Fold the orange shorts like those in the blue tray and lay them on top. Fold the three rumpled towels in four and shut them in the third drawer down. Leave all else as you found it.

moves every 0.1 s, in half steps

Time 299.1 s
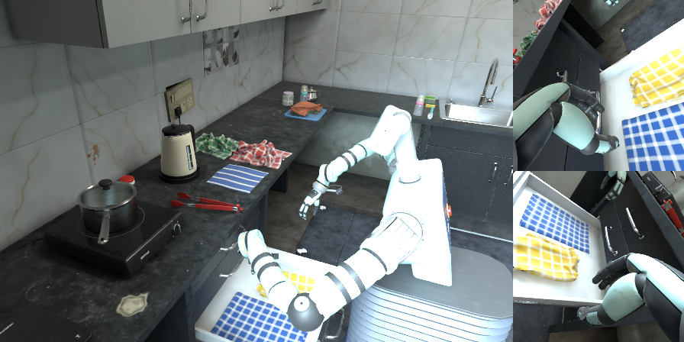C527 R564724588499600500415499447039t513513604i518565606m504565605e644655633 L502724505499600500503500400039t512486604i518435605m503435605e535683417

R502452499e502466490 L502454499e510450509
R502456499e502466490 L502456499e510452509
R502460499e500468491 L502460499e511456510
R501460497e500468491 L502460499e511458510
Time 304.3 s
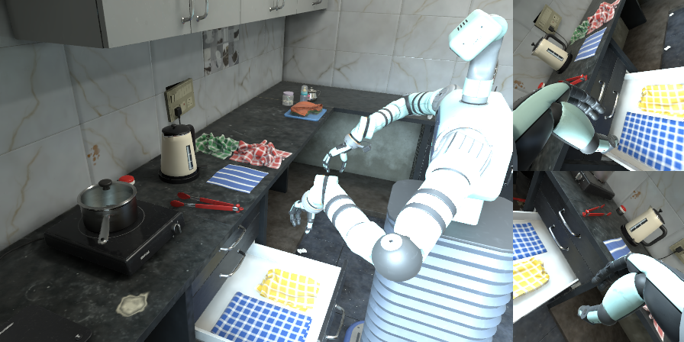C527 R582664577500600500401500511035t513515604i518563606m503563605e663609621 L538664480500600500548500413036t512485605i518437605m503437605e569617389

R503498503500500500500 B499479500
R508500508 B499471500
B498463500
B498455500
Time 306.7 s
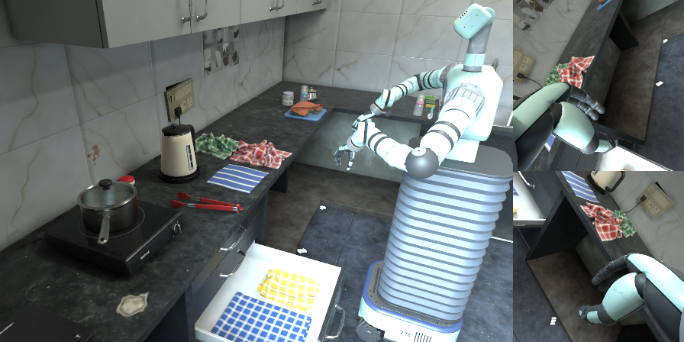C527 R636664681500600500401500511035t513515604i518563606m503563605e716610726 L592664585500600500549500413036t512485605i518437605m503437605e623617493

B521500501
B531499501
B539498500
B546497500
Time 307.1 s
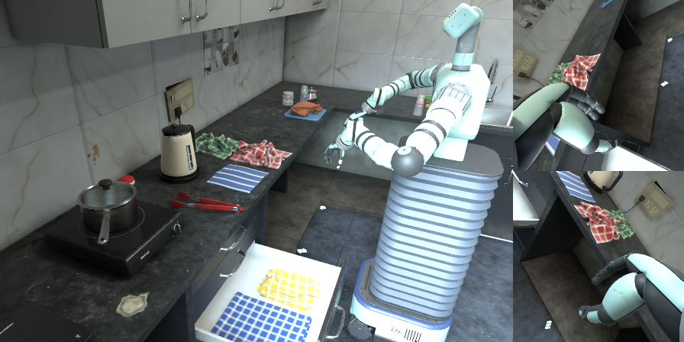C527 R624664687500600500401500510035t513515604i518563606m503563605e704609731 L581664590499600500549500413035t512485605i518437605m503437605e611617499

B552497500
B557497501
B562497501
B564496500
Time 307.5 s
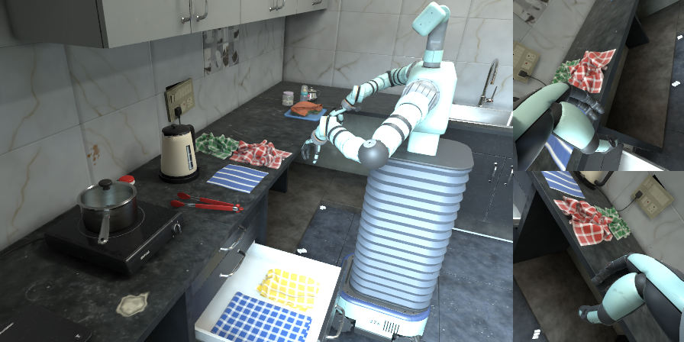C527 R602664698500600500401500510035t513515604i518563606m503563605e682609743 L558664602500600500549500413035t512485605i518437605m503437605e589617511

B565496500
B565497501
B563497501
B560496500
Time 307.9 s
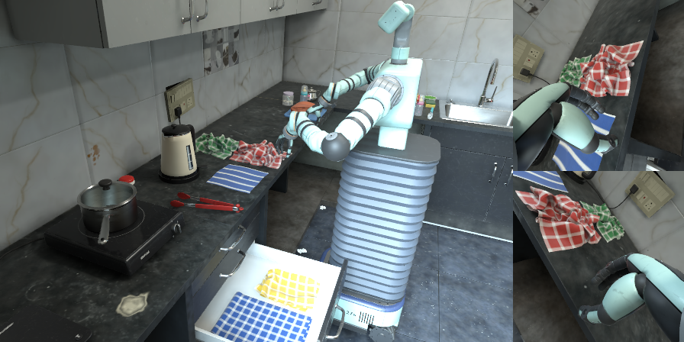C527 R578665710500600500401500510035t513515604i518563606m503563605e656609757 L535664614500600500549500413035t512485605i518437605m503437605e564617524

B555497500
B548498501
B541498501
R507494497 B534498500
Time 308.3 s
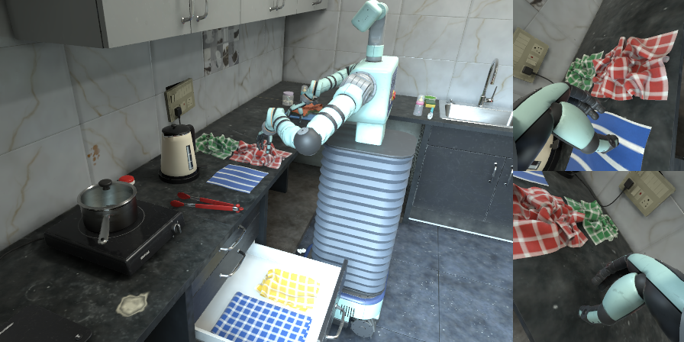C527 R555665722500600500400500510035t513515604i518563606m503563605e636609767 L512664625500600500549500413035t512485605i518437605m503437605e545617534

B525498500
B515499500
B506500500
hold
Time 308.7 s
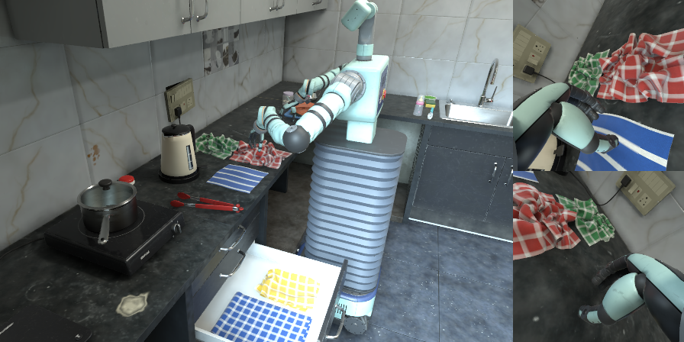C527 R549665726500600500400500510035t513515604i518563606m503563605e630609770 L505664629500600500549500413035t512485605i518437605m503437605e538617537

hold
hold
hold
hold
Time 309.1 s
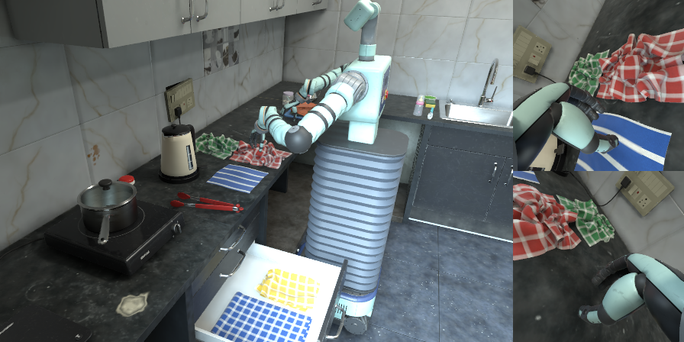C527 R549664725500600500400500510035t513515604i518563606m503563605e630609770 L506664628500600500549500413035t512485605i518437605m503437605e538617538

hold
hold
hold
hold
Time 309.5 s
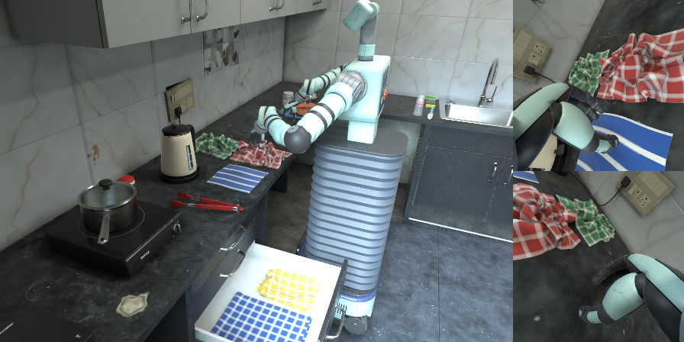C527 R549664725500600500400500510035t513515604i518563606m503563605e630609770 L506664629500600500549500413035t512485605i518437605m503437605e538617537

R500504476500498500500 L516504511
R501512452500494500500 L529512522500498500500
R502516434500492500500 L539516529
R502518423500492500500 L547518534500498500500
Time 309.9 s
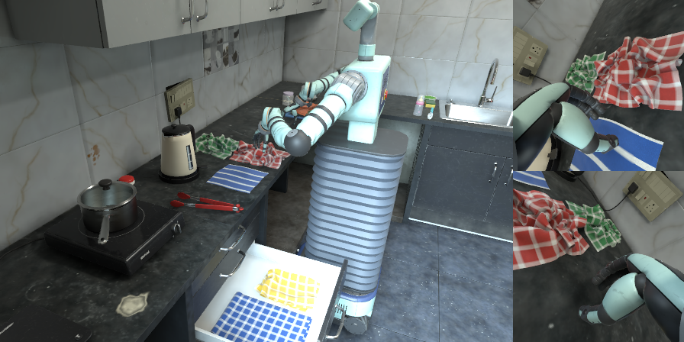C527 R549667716500600500400500506035t513515604i518563606m503563605e625616767 L511667633500600500550500413035t512485605i518437605m503437605e538622540

R501518417500494500500 L553520536500498500500
R503520416500494500500 L553522536500498500500
R504522418500494500500 L550524535500498500500
R503524427501494502500 L547524532
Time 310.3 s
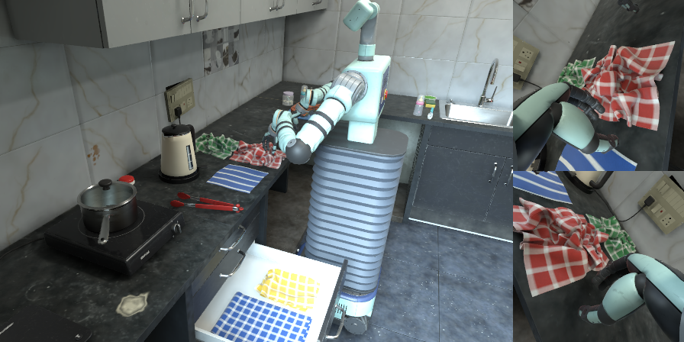C527 R549672698500600500400500501035t513515604i518563606m503563605e616629758 L522672641500600500552500414035t512485605i518437605m503437605e541633547

R501524443501492502500 L538522527500498500500
R501524456500492500500 L527524521
R502526473e488514483 L518526512
R502528484 L512528508
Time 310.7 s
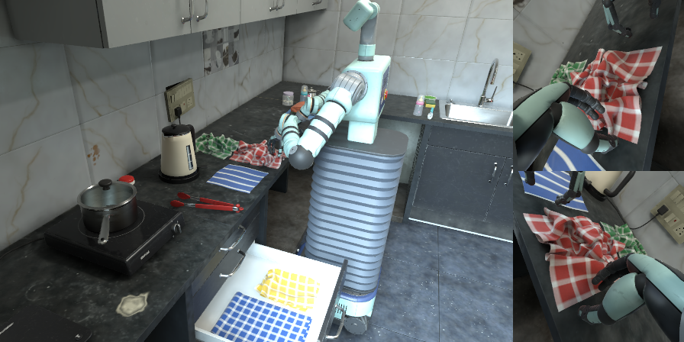C527 R549679688500600501400500497035t513515604i518563606m503563605e612636752 L529678645500600500552500415035t512485605i518437605m503437605e544640552

R499530487 L509530505
R500530489 L506530504
R501530491 L506530504
R501528493 L506528504
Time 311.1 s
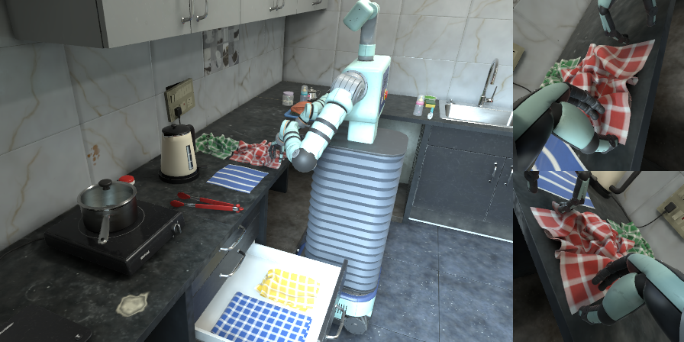C527 R548686685500600500400500497035t513515604i518563606m503563605e612639749 L530686647500600499552499415035t512485605i518437605m503437605e548643553

R502522495 L505522502
R501516497 L504516500
R502508499 L504508500
L503502501
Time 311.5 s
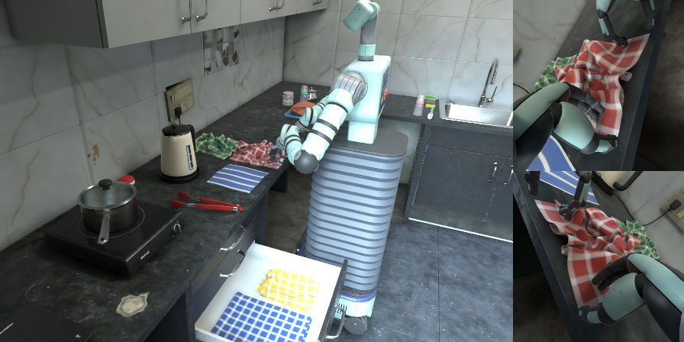C527 R548690685500600500400500497035t513515604i518563606m503563605e613641747 L531690647500600500552500415035t512485605i518437605m503437605e549644553

hold
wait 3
L500496500
hold
hold
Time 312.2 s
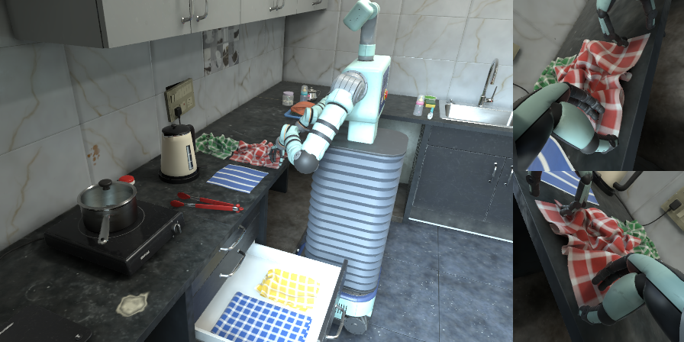C527 R548690685500600500400500497035t513515604i518563606m503563605e613641748 L530690647500600500552500415035t512485605i518437605m503437605e549644554

hold
R502502499 L503502501
R500506500 L503510501
R500508500 L502514499
R502508499 L500514500
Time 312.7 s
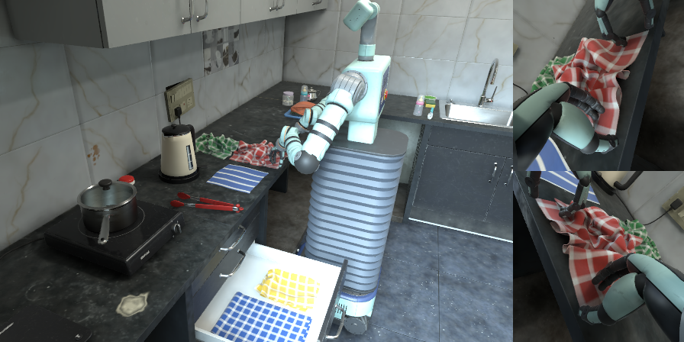C527 R548692685500600500400500497035t513515604i518563606m503563605e613641747 L530692647500600500552500415035t512485605i518437605m503437605e550645554

L500512500
R500498500 L502508499
R500498500
R500500500 L501504497
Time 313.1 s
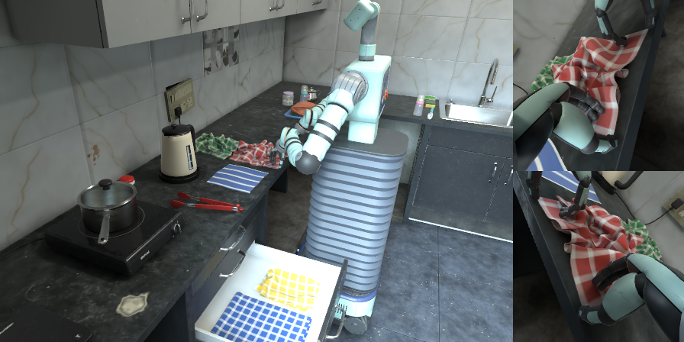C527 R548692685500600500400500497035t513515604i518563606m503563605e613641747 L530693648499600500552501415034t512485605i518438605m503438605e550645554

hold
R500500500 L502502499i500499500m501499500
Lm501498501
hold
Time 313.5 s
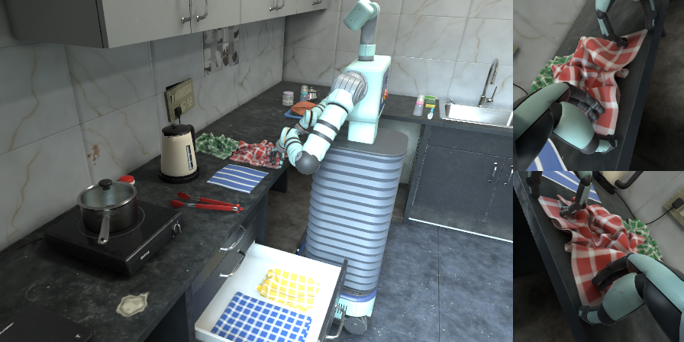C527 R548693684500600500400500497035t513515604i518563606m503563605e613641747 L530693647500600500552500415035t512485605i518437605m504437605e550645554

R503498501 Li500498501
R503500501
R500500500t500501500i500498500 Lt500498500i500501500m500500501
Rt500507499i500494499m500498500 Lt501492499i500504499m500502500
R500500500t500502500i500498500m500499500 L500502500t500497500i500502500m500501500
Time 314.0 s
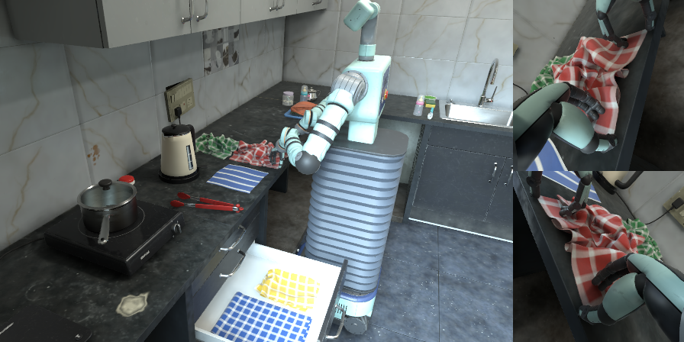C527 R548693685500600500400500497032t513517604i518561606m503563605e613641747 L530693648500600500552500415032t513482604i518438605m504437605e550645554

Rt500507499i500494499m500497499 Lt500493499i500505500m500503500
R502502499t500500501i500499500m500498500 L502502499t500501500i500499500m499500500
R500502500t500503500i500497500 Lt500494499i500504500m500502500
R502500499t500508499i500494499m500497500 Lt501488497i500508498m500504499
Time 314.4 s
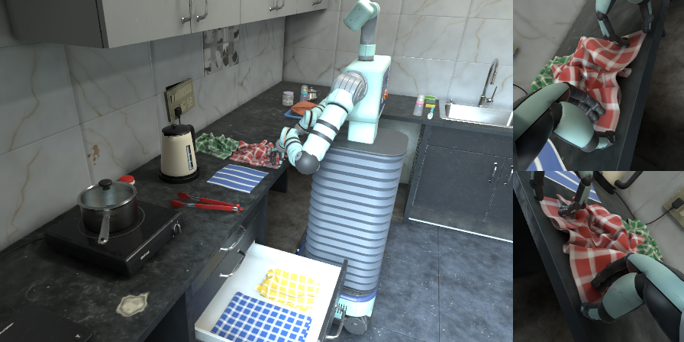C527 R547693685499600500400499497026t513520604i518558605m503560605e613641747 L530693648500600500552500415026t513478604i518440605m503439605e550646554

Rt501510498i500493499m500497500
Rt501514496i500490498m500495499 L500502500t501485495i500511497m500506498
R500500500t501508498i500494499 L500502500t501492498i500506499m500504500
Rt500502500i500498500 Lt500498500i500502500
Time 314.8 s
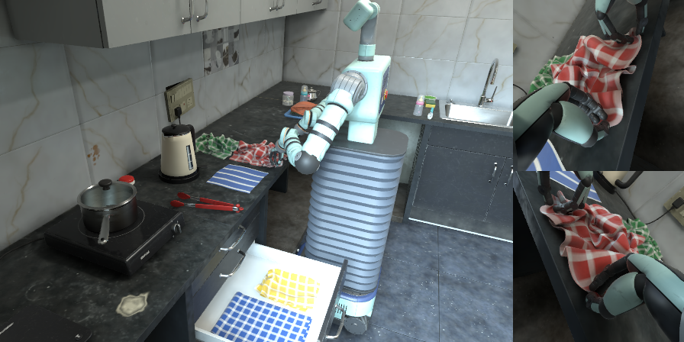C527 R547694685500600500400500497006t514533601i518549604m503555604e613642746 L530694648500600500552500415002t514463600i518451602m504446603e550646555

R502500499t499497502m500499501 L502500499t500504502i500498501
Rt499495502i500502501 L502502499t499505502i500498501
Lt499506503i500497502m500499502
Rt500497501 Lt499506502i500496502
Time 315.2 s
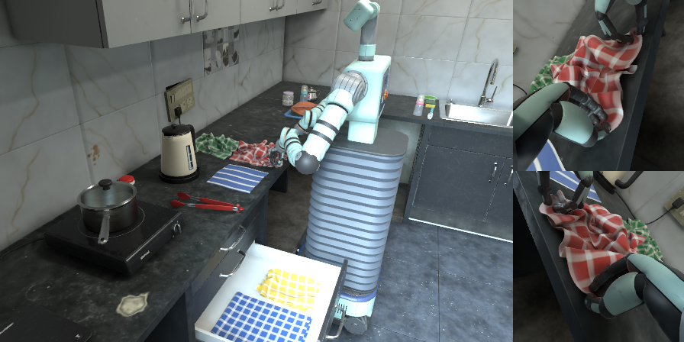C527 R547694685500600500400500497009t513529603i518549604m503553604e613642746 L530694648500600500552500415005t513467602i518451603m504447603e550646555

L501504497
Rt500498501i500502501 Lt500504501
R500502500t500496501i500504501m500501501 L500504500t500505501i500496501m500498501
Rm500500501 Lm500499501
R498502501 L500504500t500505501
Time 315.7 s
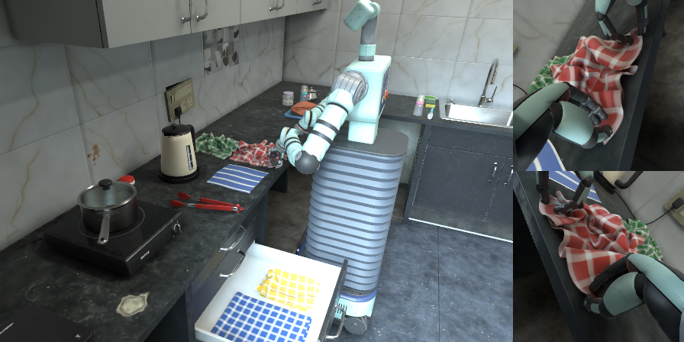C527 R547694685500600500400500497011t513528604i518550604m503553604e613641746 L530694648500600500552500415009t513471603i517450604m504447604e550646555

Rt500498501m500501501 L498504501i500496501m500498501
R500500500t500506499i500498500m500499500 Lt501494499i500502500m500501500
R500500500t501513496i500494498m500498499 L500502500t502485495i500508497m500504499
Rt501517494i500490497m500495498 Lt503476490i499514495m500507498
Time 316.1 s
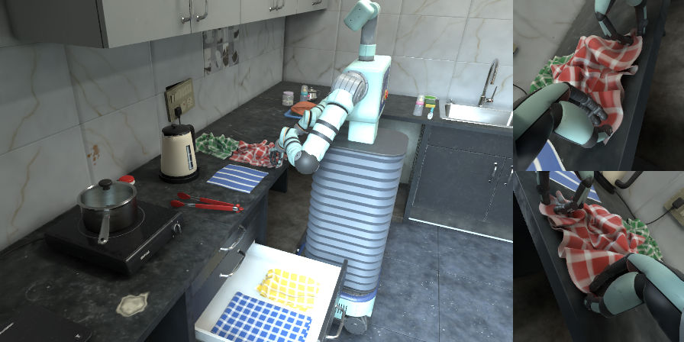C527 R547694685500600500400500497006t513532603i518549604m503552604e612641746 L530694648500600500552500415004t514467602i517452603m504449604e550646555

R499500498t502519492i499488495m500494498 L500502500t502479489i499513494m500507497
R499500498 L501502502t502484492i500512495m500505498
Ri499489496m500496499 Lt503487494i500511496m500503499
R502496499 L502496499t501512505i501495502m500495503
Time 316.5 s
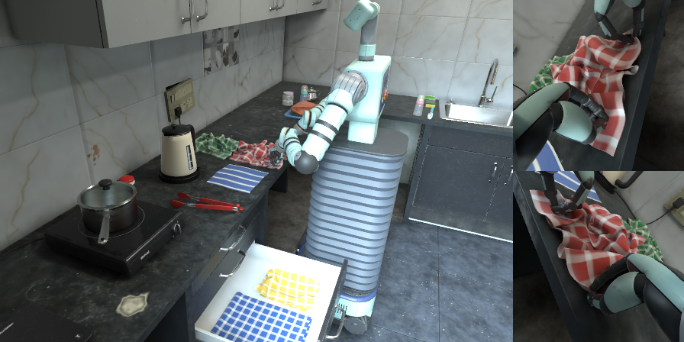C527 R546694684500600500400500497000t513536602i517547604m503549603e612642746 L530694649500600500552500415000t512458599i518455603m504454602e549646555

Rm501496499 Lt501503502i499500501m500498502
Rt502516492i500488495 Lt502491497i499508497m500503500
Rt502517492m500496498 Lt503481491i499512495m500507498
R502498499 Lt503482491
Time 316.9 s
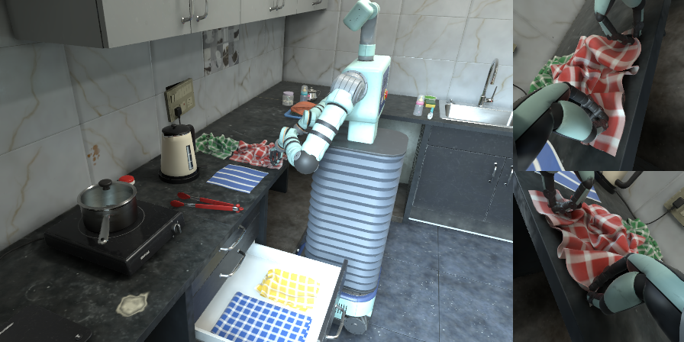C527 R546694685500600500400500497000t514536602i518547604m504548603e612642746 L530694649500600500552500415000t512460601i517454603m503455603e549646555

Rt501513494i499490496m500497499 Lt501511504i501496502m500496502
Rt500509497i499493498m500499501 Li501495502m500495502
Rt500506498i500495499m500500501 L502500499
Rt500503499i500496499m500501501 Lt500506501i500495502m500497501
